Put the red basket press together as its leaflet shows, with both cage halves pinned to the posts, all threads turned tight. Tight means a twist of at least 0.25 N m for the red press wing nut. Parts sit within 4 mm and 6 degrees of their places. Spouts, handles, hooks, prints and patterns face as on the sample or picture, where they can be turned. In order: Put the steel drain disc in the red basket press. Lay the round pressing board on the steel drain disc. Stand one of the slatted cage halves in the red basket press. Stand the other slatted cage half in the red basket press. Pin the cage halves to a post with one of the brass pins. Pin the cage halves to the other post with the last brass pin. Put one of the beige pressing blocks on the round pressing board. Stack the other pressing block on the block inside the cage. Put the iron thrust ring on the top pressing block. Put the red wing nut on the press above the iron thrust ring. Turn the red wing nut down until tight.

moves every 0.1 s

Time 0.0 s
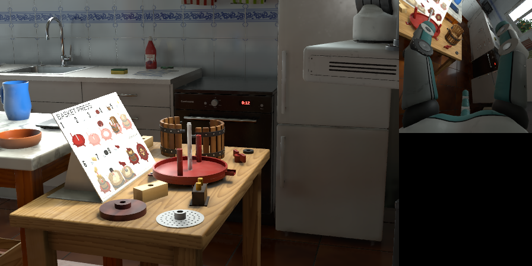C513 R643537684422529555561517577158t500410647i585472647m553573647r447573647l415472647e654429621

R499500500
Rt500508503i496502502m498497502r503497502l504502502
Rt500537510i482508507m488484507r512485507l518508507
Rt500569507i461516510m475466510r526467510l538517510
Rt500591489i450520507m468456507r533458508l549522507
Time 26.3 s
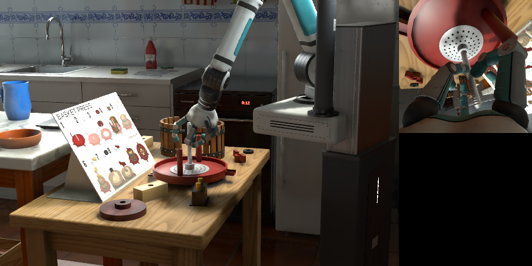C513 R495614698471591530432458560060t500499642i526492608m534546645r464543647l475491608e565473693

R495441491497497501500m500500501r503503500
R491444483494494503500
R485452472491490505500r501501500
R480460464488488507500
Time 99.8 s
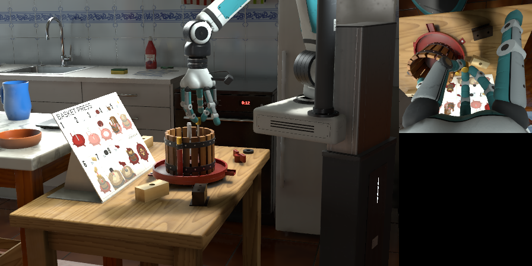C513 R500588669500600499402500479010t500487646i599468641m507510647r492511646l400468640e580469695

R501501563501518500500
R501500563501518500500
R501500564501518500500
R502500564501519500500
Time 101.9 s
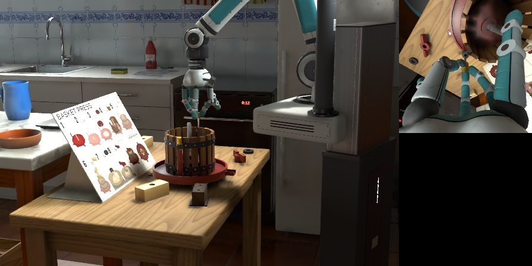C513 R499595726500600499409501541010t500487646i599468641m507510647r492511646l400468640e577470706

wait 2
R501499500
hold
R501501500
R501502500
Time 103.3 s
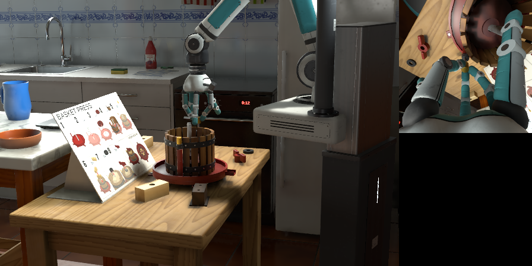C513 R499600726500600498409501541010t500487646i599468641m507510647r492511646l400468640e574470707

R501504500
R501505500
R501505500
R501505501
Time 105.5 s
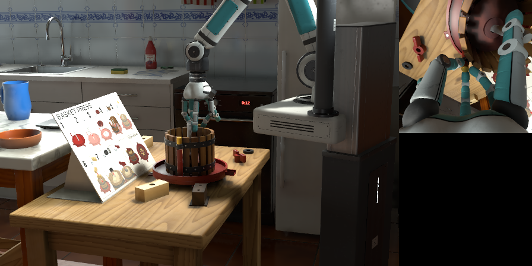C513 R499606726500600498409500541016t500483646i599468641m509513646r491513646l400468640e570472708

Ri503499498m502503500l497499498
Rt500499501i507498495r499501501l493498495
Ri506498496
Ri506498496l495498496
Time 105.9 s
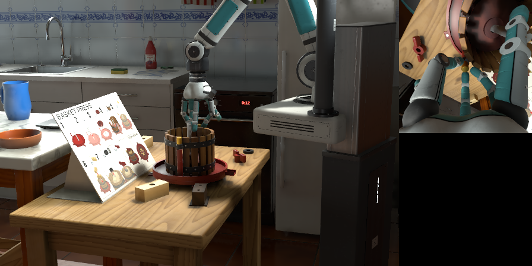C513 R499606726500600498409500541023t500481647i603466638m511516646r488516647l396466637e570472708

R501499501i506498495l496498496
hold
Ri504499496l496499497
Ri504499496
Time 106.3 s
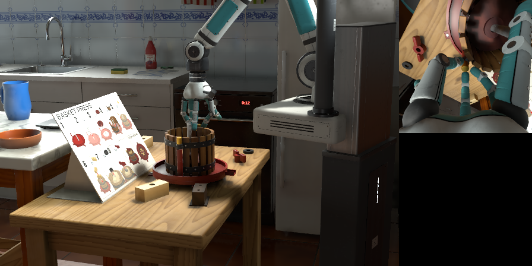C513 R499606726500600498409500541023t500481647i608465634m511516646r488516647l394466636e570472708

hold
Ri503499498
Rl496499497
R502494501t500497500i504499497m502503501r498503500l496499496
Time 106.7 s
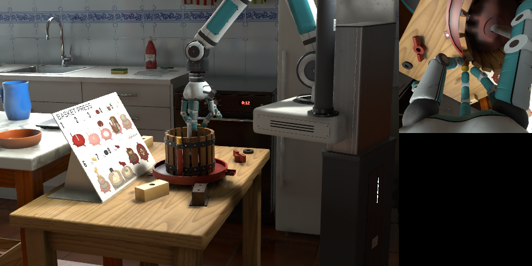C513 R499606726500600498409500541023t500481647i609465633m511516646r488516647l391465633e570472708

R502484501t500493500i504499496m505506501r496506500l496498496
R501470501t500490500i503499497m506508500r494508500
R501456501500499500500t500489500i503499497m507509500r493509500
R497457496500492500500t500489500m507510500r493510500
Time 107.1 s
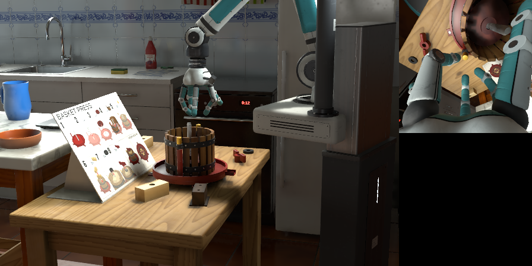C513 R499592727499600499408500539044t500469647i611464631m517524647r482524647l387463629e578470706

R488470488500480500500t500491500m506508500r494508500
R481486482500471500500
R478496479500467500500
R479501478500466500500
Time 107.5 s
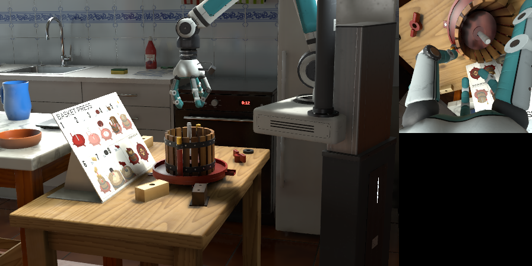C513 R491586719500600499400500497059t500462647i612464630m522530646r478530647l387463629e577470704

R480502477500467500500
R481502476500467501500
R481502475500467501500
R482502474500467501500
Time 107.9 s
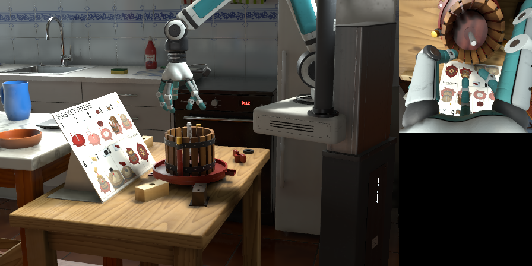C513 R482588708500600499413500450060t500462647i612464630m522531646r477531647l387463629e570471703

R483503473500467501500
R484503472500467501500
R485502471500466500500
R486503470500466500500
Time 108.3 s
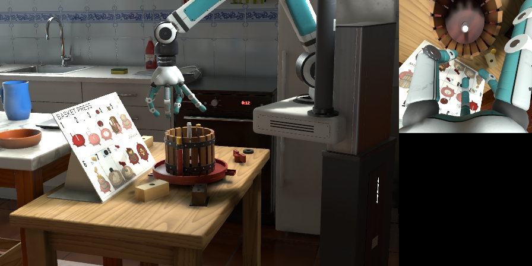C513 R475589696501600500448500415060t500462647i612464630m522531646r477531647l387463629e563474700

R487504469499467501500
R488504468499467501500
R489504468500467500500
R490504467500467500500
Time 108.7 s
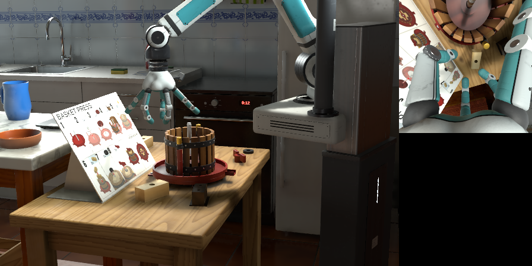C513 R469592682501600500495500400060t500462647i612464630m522531647r477531647l387463629e557477696

R491505466500467501500
R493505465500467501500
R494505465499467500500
R495507464499467500500
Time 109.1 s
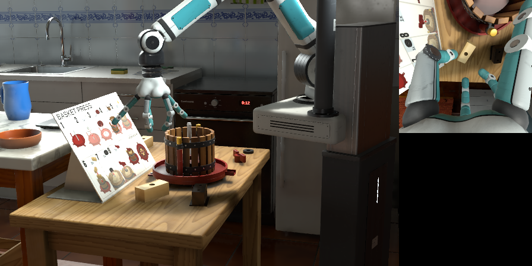C513 R466594667501600500543500410060t500462647i612464630m522531646r477531647l387463629e552480690

R495509464500467501500
R497521470500473501500
R499542482500483500500
R501555493499493500500
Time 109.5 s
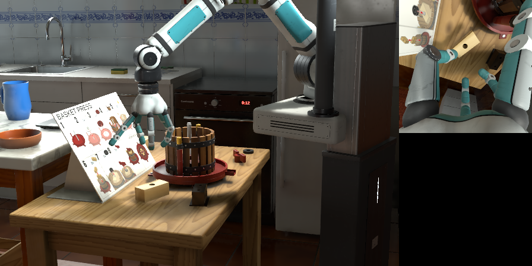C513 R464608656501600501570500429060t500462647i612464630m522531646r477531647l387463629e545485684

R501555499
R501545501
R502532501500500501500
R502518501
